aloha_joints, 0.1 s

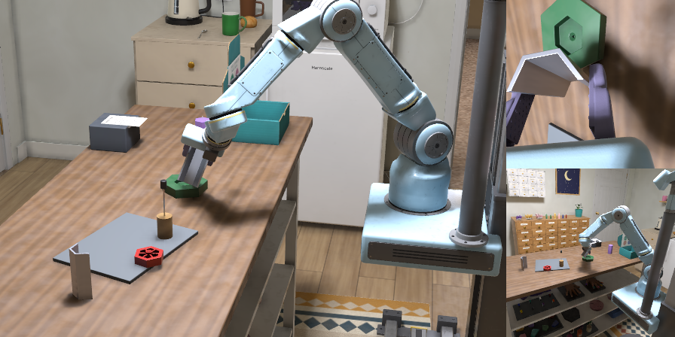R joints -33 34 -5 103 -63 59 -44, 566 153 965, 34 -50 -79, -94 -10 -34, 53. Torso joints 497. Base. Camera 97 1963 1700, 18 -91 -38, -98 -20 1
[-0.574, 0.585, -0.081, 1.799, -1.102, 1.035, -0.764, 0.74, 0.497, 0.000, 0.000, 0.000]

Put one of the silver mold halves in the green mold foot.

[-0.580, 0.606, -0.100, 1.766, -1.133, 1.099, -0.854, 0.60, 0.497, 0.000, 0.000, 0.000]
